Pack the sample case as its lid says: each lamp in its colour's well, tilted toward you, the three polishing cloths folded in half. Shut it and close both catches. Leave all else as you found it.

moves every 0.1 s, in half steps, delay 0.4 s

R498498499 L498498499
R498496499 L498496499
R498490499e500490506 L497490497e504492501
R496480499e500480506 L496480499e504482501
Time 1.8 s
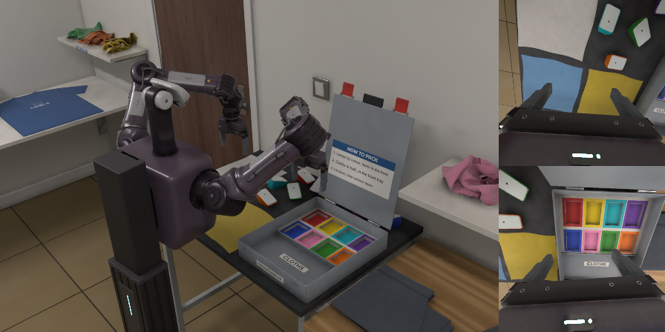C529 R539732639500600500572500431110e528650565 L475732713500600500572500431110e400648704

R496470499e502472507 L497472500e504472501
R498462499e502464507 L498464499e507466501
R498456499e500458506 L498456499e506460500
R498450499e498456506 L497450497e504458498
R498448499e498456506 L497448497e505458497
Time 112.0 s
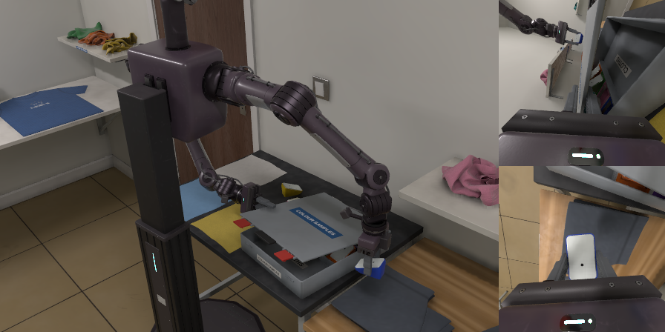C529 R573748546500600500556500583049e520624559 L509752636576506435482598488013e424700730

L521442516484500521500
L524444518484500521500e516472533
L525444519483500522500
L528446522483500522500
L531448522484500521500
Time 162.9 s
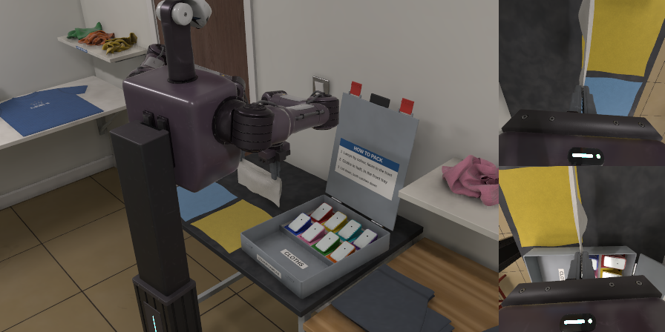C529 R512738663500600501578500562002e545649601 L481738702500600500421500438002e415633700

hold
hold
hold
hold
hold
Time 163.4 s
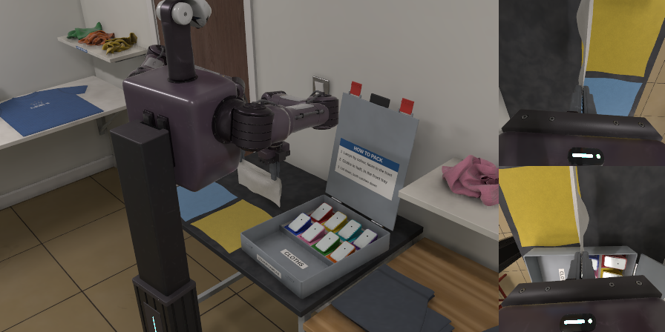C529 R511738664500600500578500562002e545649601 L480739703500600500421500438002e415633699

hold
hold
hold
hold
hold
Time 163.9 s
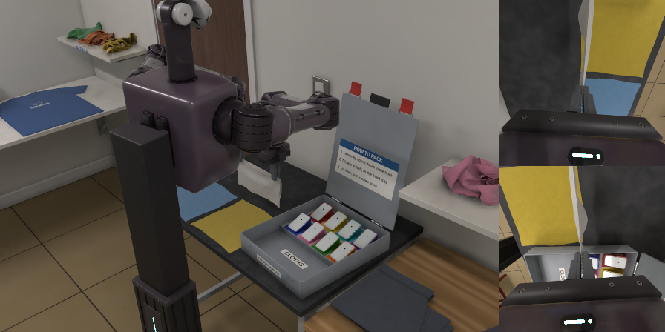C529 R511738663500600500578500562002e545649600 L481738702500600500421500438002e415633699

R500498497 L500498497
hold
hold
hold
R504496490 L501496490
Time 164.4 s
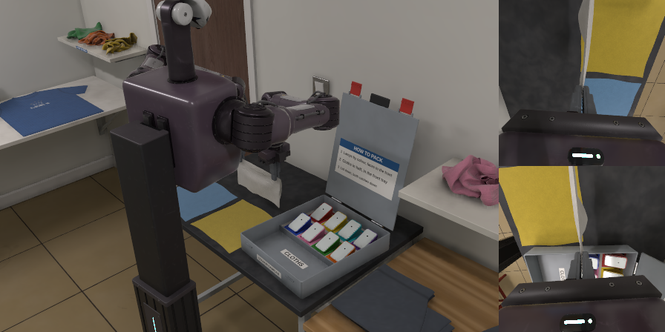C529 R512738663500600500579500562002e545649600 L481738702500600500421500438002e415633699

R506494481e510486495 L504494483
R508492473e516476490 L508490475
R510490467e519472487 L510490467
R513490458e525472477 L513490458
R518490452e528468474 L515490452
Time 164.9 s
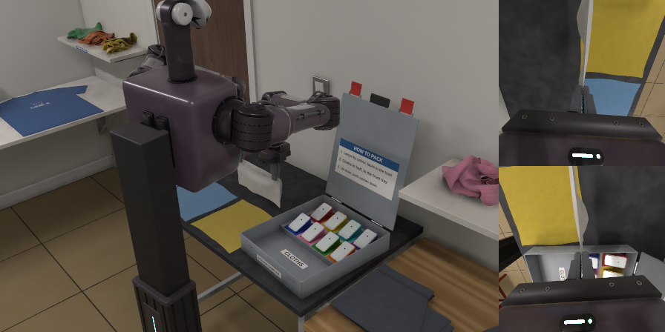C529 R512738662500600500579500562002e545649600 L481738701500600500421500438002e415633699

R523492443e532468467 L523492446
R528496440500502500500e535478456 L531494443500502500500
R531498437 L536496441
R534498437 L536498441
R534498437500502500500 L536498441500502500500
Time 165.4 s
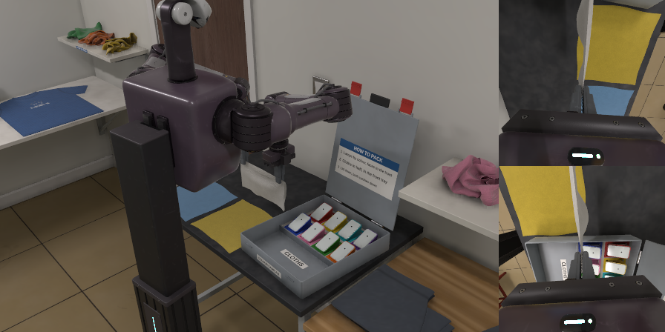C529 R516736652500600501578500562002e552641595 L485736691500600500421500438002e418632699

R533500438 L533498441
R533500438498502499500 L533498441500502500500
R531498440 L533498441e557502483
R531498440 L533500441
R533500438499502502500 L534498442500502500500
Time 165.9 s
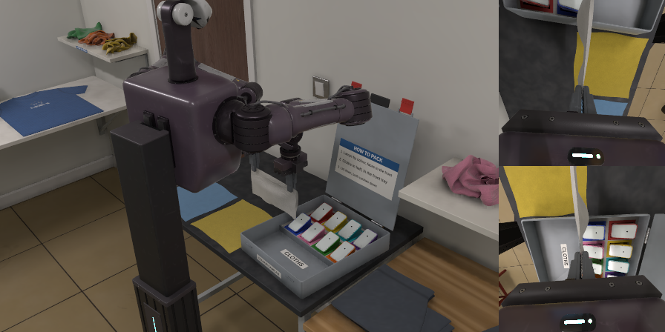C529 R525735635500600501580500560002e562638580 L495735675500600500420500440002e430634697

R533500438e515492434 L534498442
R531498440498502499500e511490438 L533498441500502500500
R530498441e508492438 L531498443
R530500438498502499500e507494431 L531498443500502500500
R530498438500502500500e500498426 L531500443
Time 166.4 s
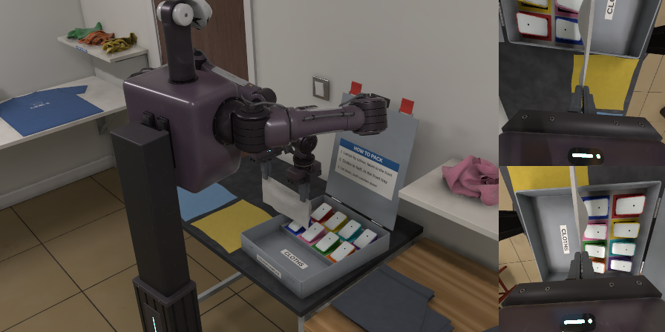C529 R534735619499600500581500559002e569637562 L505735659500600500419500441002e444636692

R530498441500502500500e498496429 L531500443500502500500
R529504443e492504432 L532504445
R527514447498502499500 L529512451501502498500
R515530465 L515530468
R503542484 L503544487
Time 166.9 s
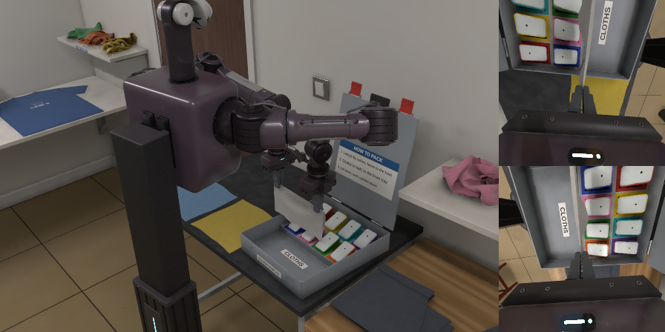C529 R543735602499600500582500558002e570635542 L515735643500600500419500442002e458638684

R500544497 L497546500
R496540502 L495540503
R496534499 L494532500
R497526497 L496526499
R498518496 L497520497
